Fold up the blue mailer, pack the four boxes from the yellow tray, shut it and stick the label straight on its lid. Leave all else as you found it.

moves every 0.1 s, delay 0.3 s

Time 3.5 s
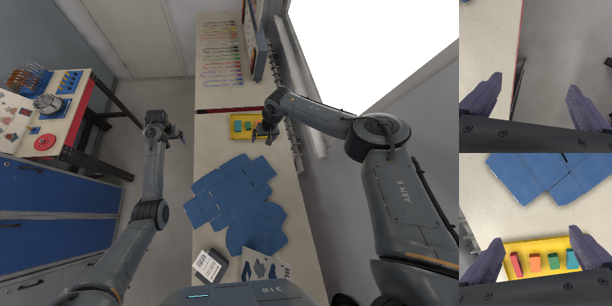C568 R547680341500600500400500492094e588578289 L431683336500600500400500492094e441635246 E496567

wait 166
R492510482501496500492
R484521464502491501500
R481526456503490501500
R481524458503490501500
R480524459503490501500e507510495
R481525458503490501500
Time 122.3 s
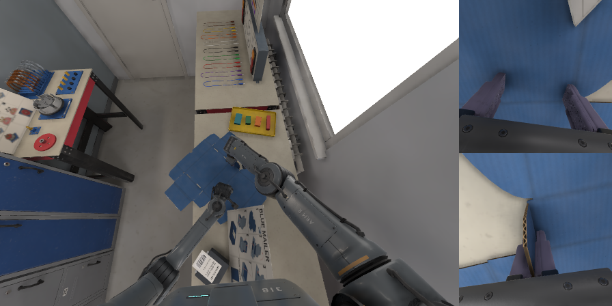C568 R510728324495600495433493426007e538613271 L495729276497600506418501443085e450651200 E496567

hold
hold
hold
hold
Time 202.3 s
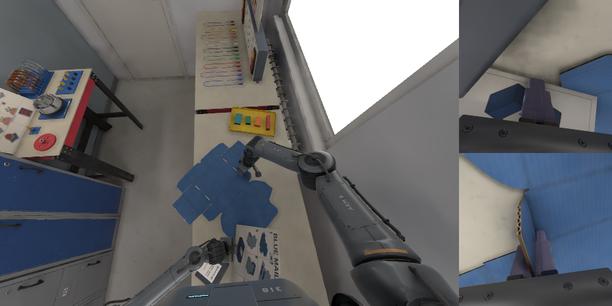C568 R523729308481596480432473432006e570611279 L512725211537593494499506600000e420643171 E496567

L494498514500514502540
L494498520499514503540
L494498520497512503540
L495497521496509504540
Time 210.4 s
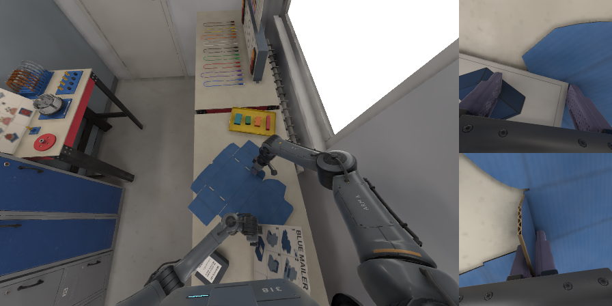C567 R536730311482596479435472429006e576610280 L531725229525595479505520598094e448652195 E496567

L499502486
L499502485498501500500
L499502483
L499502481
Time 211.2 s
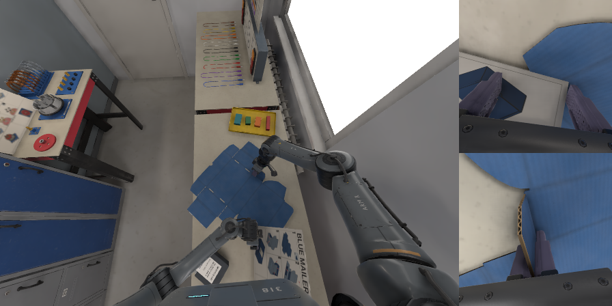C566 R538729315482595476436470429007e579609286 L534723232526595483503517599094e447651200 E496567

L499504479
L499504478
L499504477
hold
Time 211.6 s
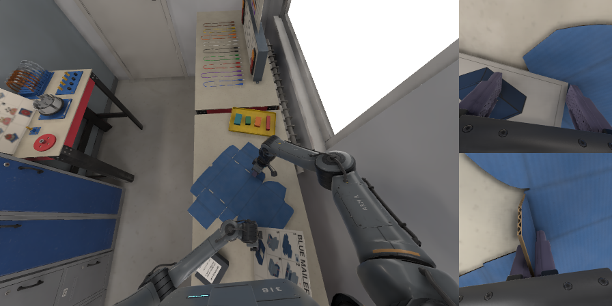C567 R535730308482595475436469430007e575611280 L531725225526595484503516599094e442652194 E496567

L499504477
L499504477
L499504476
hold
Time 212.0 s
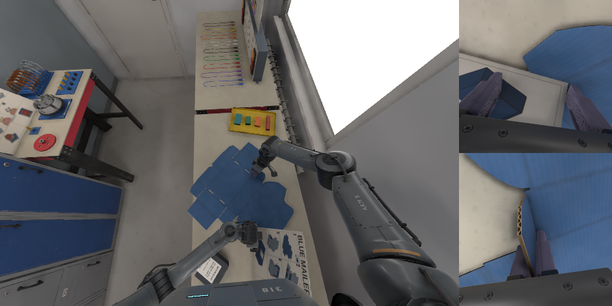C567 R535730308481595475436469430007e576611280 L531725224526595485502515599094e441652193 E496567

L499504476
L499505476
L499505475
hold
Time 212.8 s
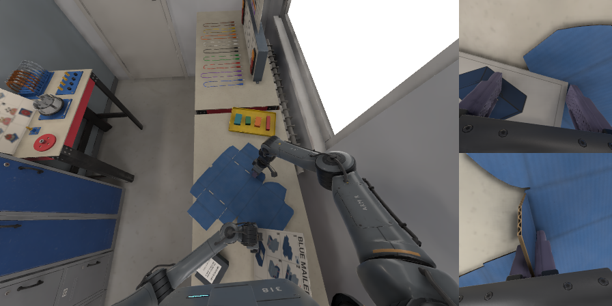C567 R535730307481595474436468430007e576611280 L531724224526595485502515599094e441652193 E496567

L498505475
hold
L499505475
hold
L499505475
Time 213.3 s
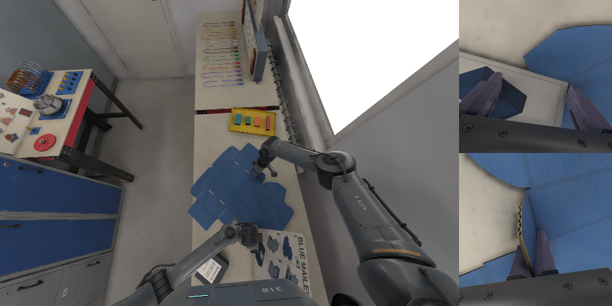C567 R535730307481595474436468430007e576611280 L531724223526595485502515599094e440652193 E496567

hold
L499505475
hold
L499505475
hold
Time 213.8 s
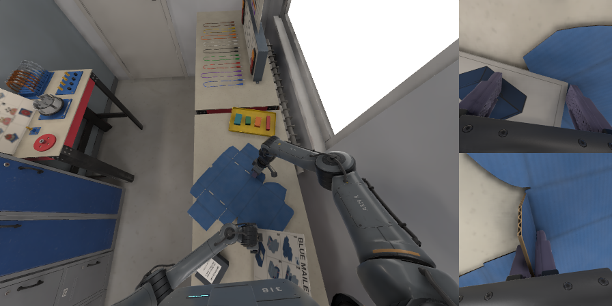C567 R535730307481595474436468430007e575611280 L531724223526595486502515599094e440652193 E496567

L499505474
hold
hold
hold
hold
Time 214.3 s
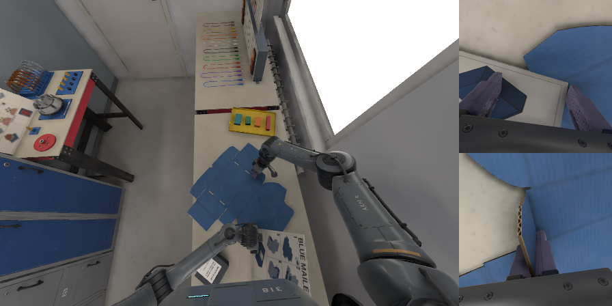C567 R535730307481595474436468430007e576611280 L531724223527595485502515599094e440652193 E496567

hold
hold
hold
hold
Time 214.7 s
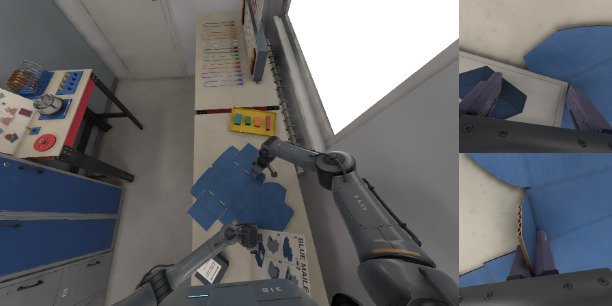C567 R535730307481595474436468430007e576611280 L531724223526595486502514599094e440652193 E496567

hold
hold
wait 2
R501503517
hold
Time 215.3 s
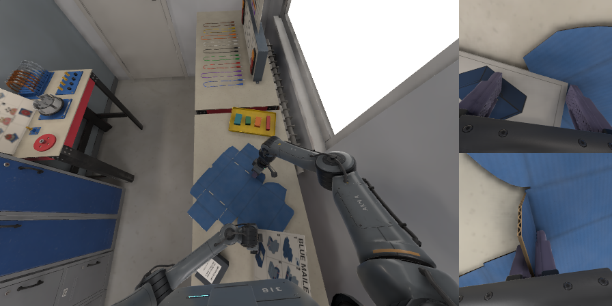C567 R535730307481595474436468430007e576611280 L531724223526595486502514599094e440652193 E496567

hold
hold
hold
hold
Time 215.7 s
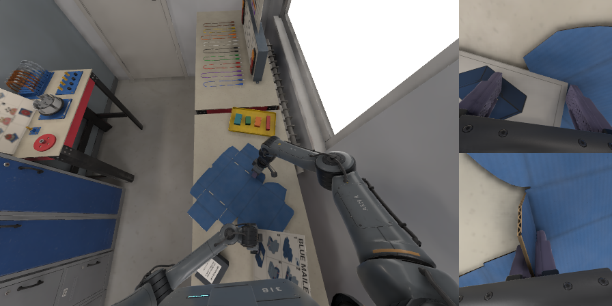C567 R535730307481595473436468430007e575611280 L531724223526595486502515599094e440652193 E496567

hold
hold
hold
hold
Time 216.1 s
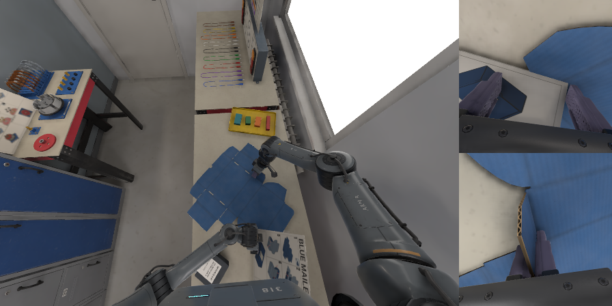C567 R535730307481595474436468430008e576611280 L531724223527595485502515599094e440652193 E496567

hold
hold
hold
hold
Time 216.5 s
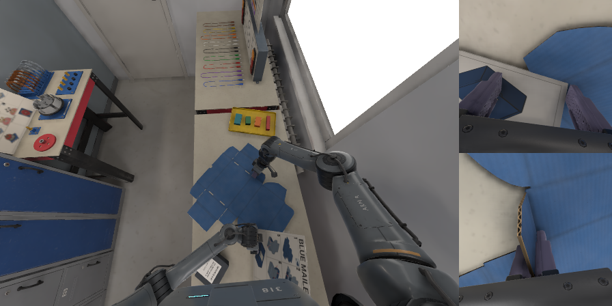C567 R535730307481595474436468430008e576611280 L531724223526595485502515599094e440652193 E496567

hold
hold
hold
hold
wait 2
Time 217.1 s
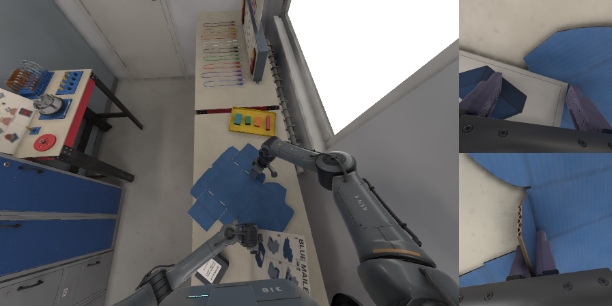C567 R535730307481595474436468430008e576611280 L531724222527595485502515599094e440652193 E496567

hold
hold
hold
hold
hold
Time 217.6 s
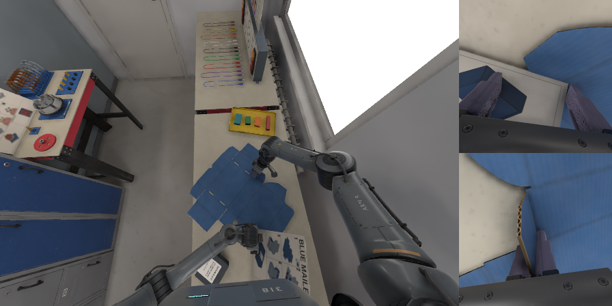C567 R535730307481595474436468430008e576611280 L531724222527595485502515599094e440652193 E496567

hold
hold
hold
hold
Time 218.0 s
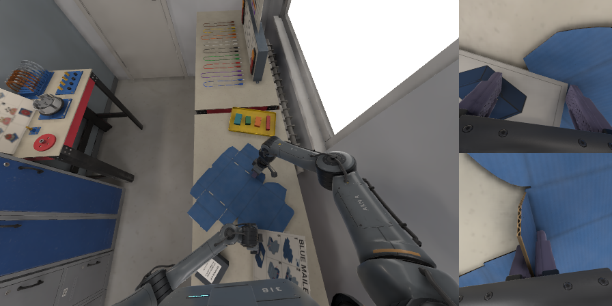C567 R535730307481595474436468430008e576611280 L531724222527595485502515599094e440652193 E496567

hold
L500505477
hold
hold
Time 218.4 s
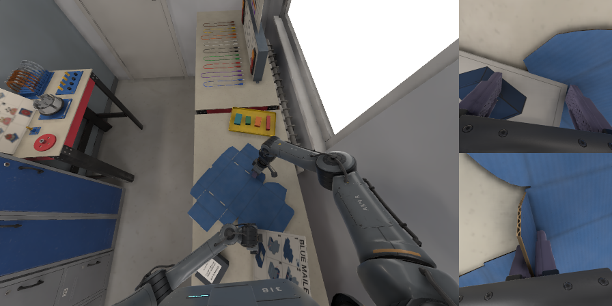C568 R542729305481595474437468430008e583609278 L538723221526595485501515599094e447651191 E496567

hold
hold
hold
hold
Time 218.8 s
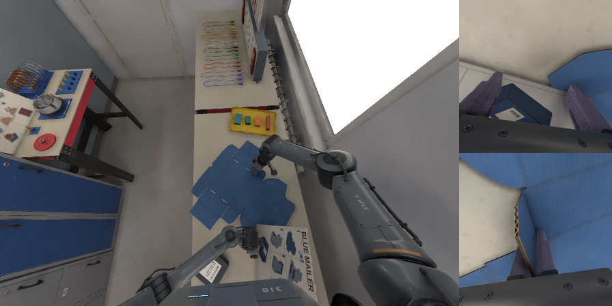C567 R536730311482596479435472429006e576610280 L531725217525595480505519598093e441652191 E496567

hold
hold
hold
hold
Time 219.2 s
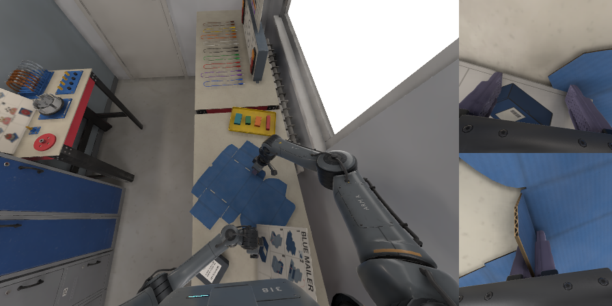C567 R536730311482596479435472429006e576610280 L531725217525594479505520598093e442652190 E496567

hold
hold
hold
hold
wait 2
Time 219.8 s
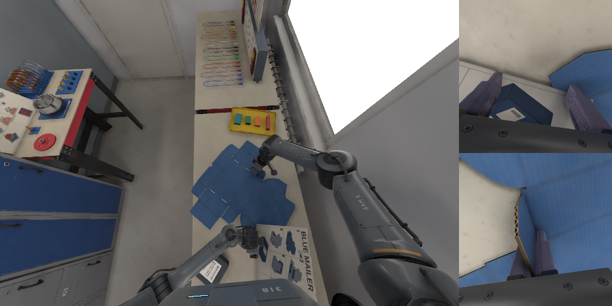C568 R543729310482596479436472429006e583609279 L538724215525594479505520598093e449651189 E496567

hold
hold
hold
hold
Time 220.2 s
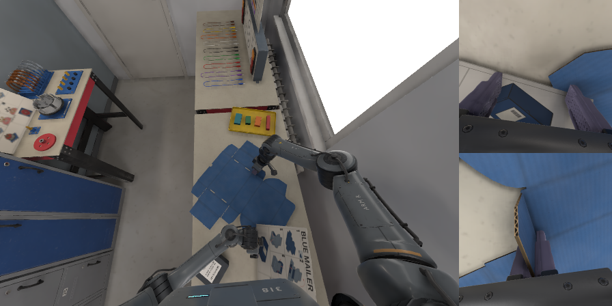C568 R543729310481596479435472429006e583609279 L538724215525594479505520598093e449651189 E496567

hold
hold
hold
hold
hold
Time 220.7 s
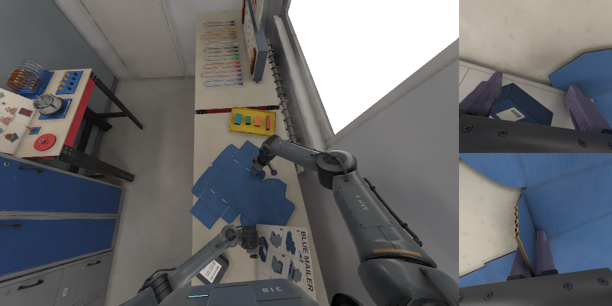C568 R543729310482596479435472429006e583609279 L538724215525594479505520598093e449651189 E496567

hold
hold
hold
hold
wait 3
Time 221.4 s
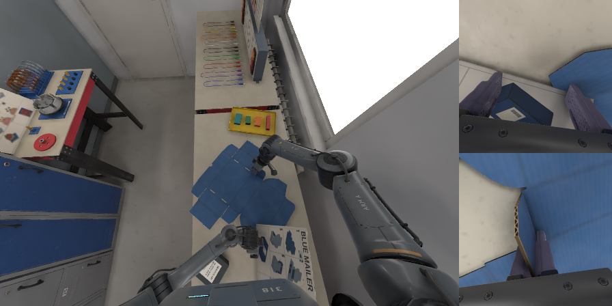C567 R535730311481596479435472429006e576610280 L531725217525594479505520598093e442652190 E496567

hold
hold
hold
hold
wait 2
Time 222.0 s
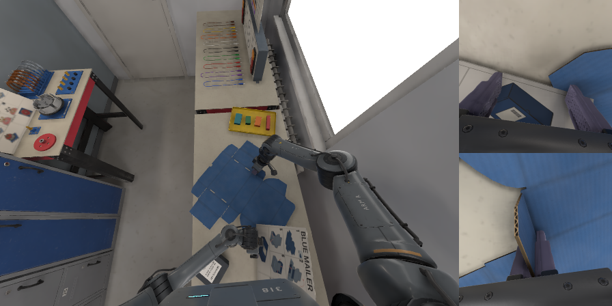C568 R543729310481596479435472429006e583609279 L538724215525594479505520598093e449651189 E496567

hold
hold
hold
hold
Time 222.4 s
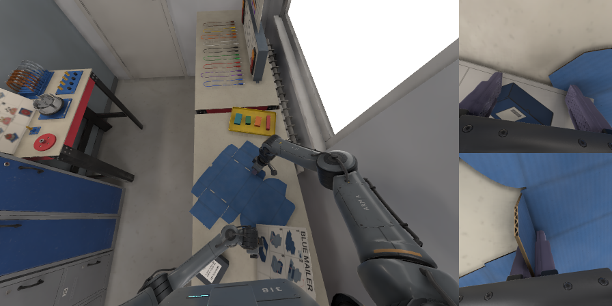C568 R542729310481596479435472429006e583609279 L538724215525594479505520598093e449651189 E496567

hold
hold
hold
hold
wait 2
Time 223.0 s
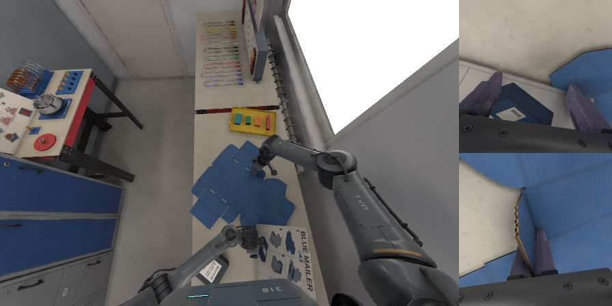C568 R542729310482596479435472429006e583609279 L538724215525594479505520598093e449651189 E496567

hold
hold
hold
hold
hold
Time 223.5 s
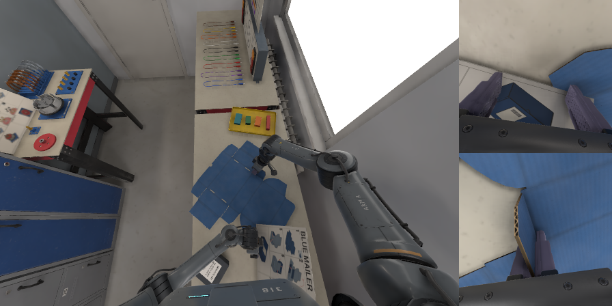C567 R535730311481596479435472429006e576610280 L531725217525594479505520598093e442652190 E496567

hold
hold
hold
hold
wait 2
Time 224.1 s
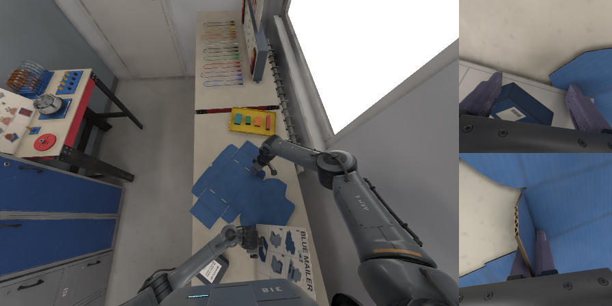C568 R542729310481596479436472429006e583609279 L538724215525594479505520598093e449651189 E496567

hold
hold
hold
hold
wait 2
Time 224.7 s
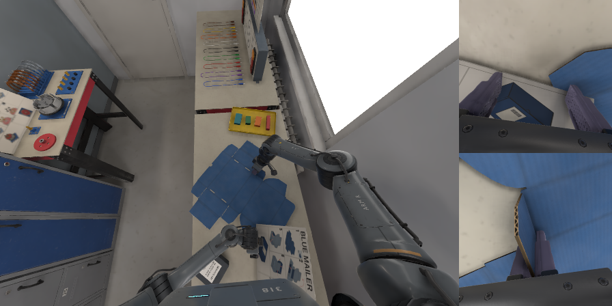C568 R542729310481596479435472429006e583609279 L538724215525594479505520598093e449651189 E496567

hold
hold
hold
hold
hold
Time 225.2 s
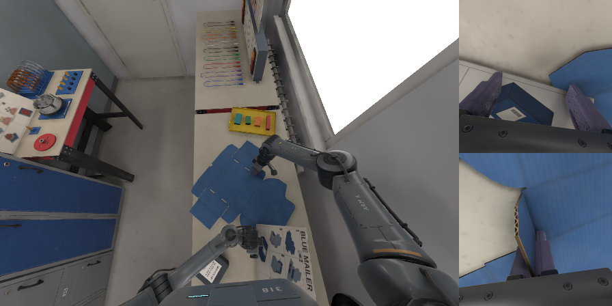C568 R542729310482596479435472429006e583609279 L538724215525595479505520598093e449651189 E496567

hold
hold
hold
hold
hold
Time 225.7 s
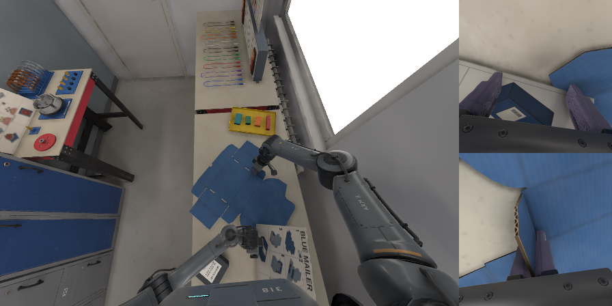C568 R542729310481596479436472429006e583609279 L538724215525594479505520598093e449651189 E496567

hold
hold
hold
hold
hold
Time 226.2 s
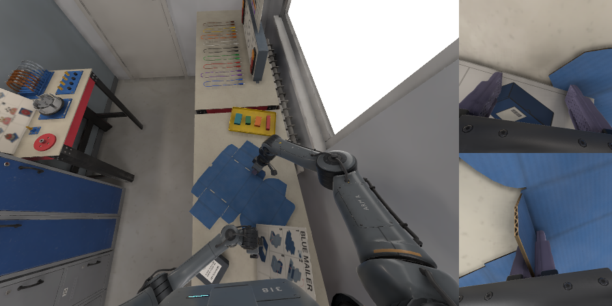C568 R542729310482596479435472429006e583609279 L538724215525594479505520598093e449651189 E496567

hold
hold
hold
hold
hold
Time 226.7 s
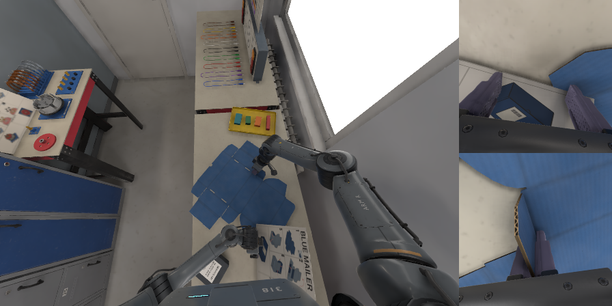C568 R543729310482596479436472429006e583609279 L538724215525594479505520598093e449651189 E496567

hold
hold
hold
hold
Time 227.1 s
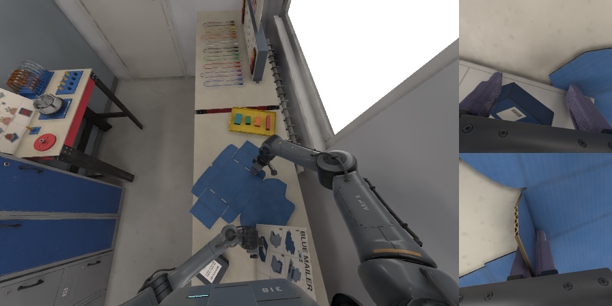C568 R543729310482596479435472429006e583609279 L538724215525594479505520598093e449651189 E496567

hold
hold
hold
hold
hold
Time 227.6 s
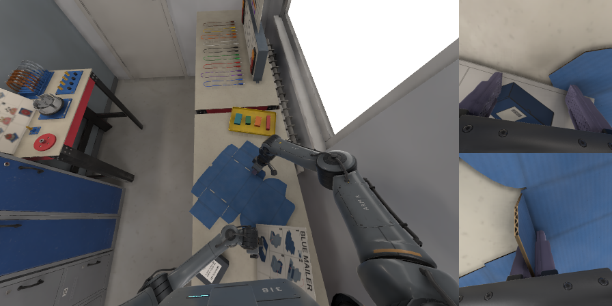C568 R543729310482596479436472429006e583609279 L538724215525594479505520598093e449651189 E496567

hold
hold
hold
hold
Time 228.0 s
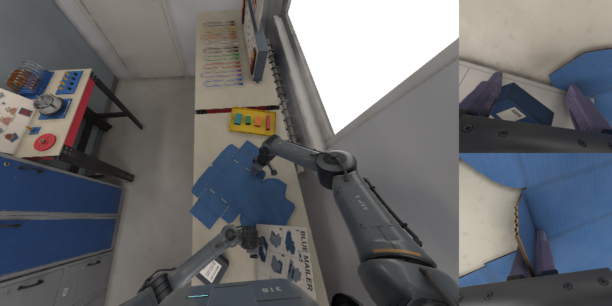C568 R543729310482596479436472429006e583609279 L538724215525594479505520598093e449651189 E496567

hold
hold
hold
hold
hold
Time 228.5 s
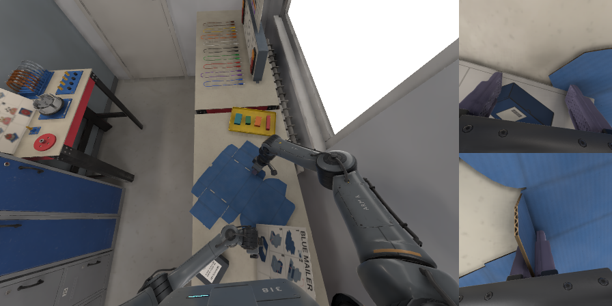C568 R543729310482596479436472429006e583609279 L538724215525594479505520598093e449651189 E496567

hold
hold
hold
hold
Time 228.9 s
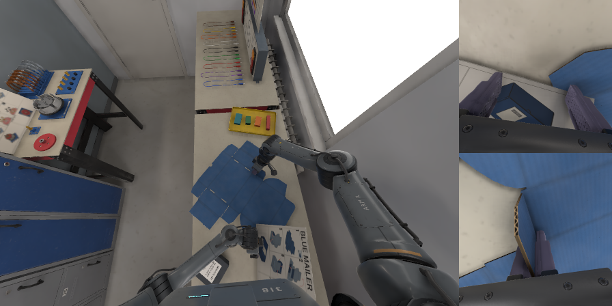C568 R543729310482596479436472429006e583609279 L538724215525594479505520598093e449651189 E496567

hold
hold
hold
hold
hold
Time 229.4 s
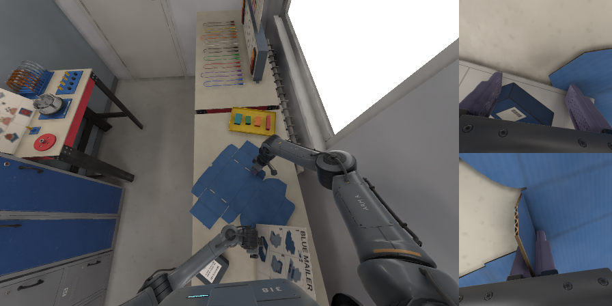C568 R543729310482596479436472429006e583609279 L538724215525595479505520598093e449651189 E496567

hold
hold
hold
hold
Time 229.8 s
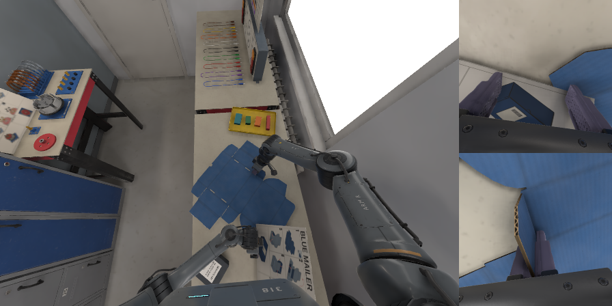C567 R535730311482596479435472429006e576610280 L531725217525594479505520598093e442652190 E496567

hold
hold
hold
hold
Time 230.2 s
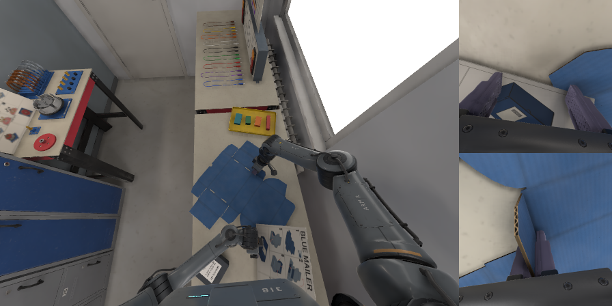C567 R535730311482596479435472429006e576610280 L531725217525594479505520598093e442652190 E496567

hold
hold
hold
hold
hold
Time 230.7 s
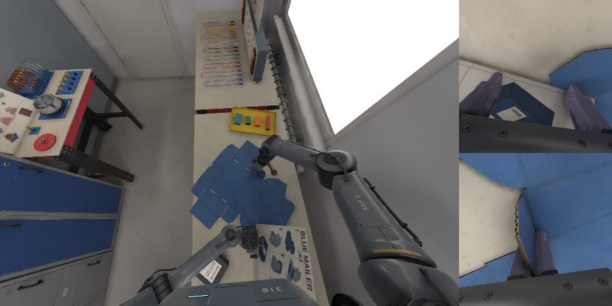C568 R543729310482596479435472429006e583609279 L538724215525594479505520598093e449651189 E496567

hold
hold
hold
hold
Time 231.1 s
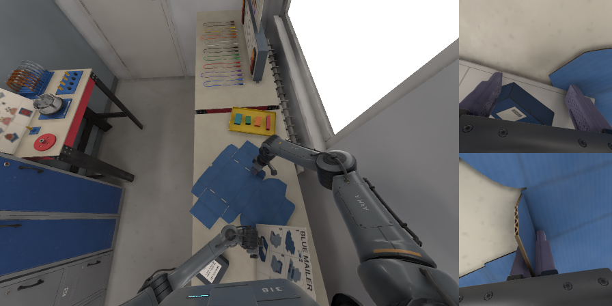C568 R543729310482596479436472429006e583609279 L538724215525595479505520598093e449651189 E496567

hold
hold
hold
hold
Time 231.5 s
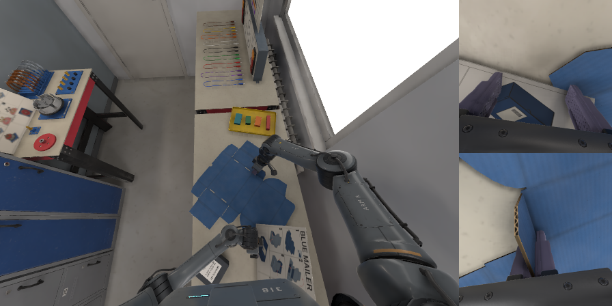C568 R543729310482596479435472429006e583609279 L538724215525594479505520598093e449651189 E496567

hold
hold
hold
hold
hold
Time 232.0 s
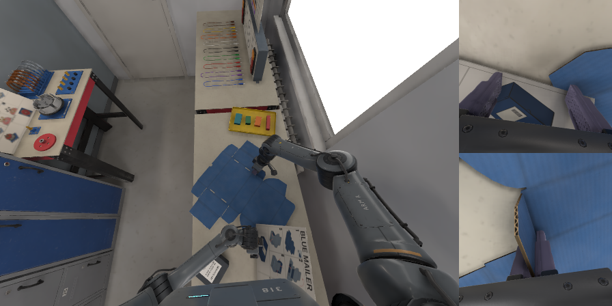C567 R535730311482596479435472429006e576610280 L531725217525594479505520598093e442652190 E496567

hold
hold
hold
hold
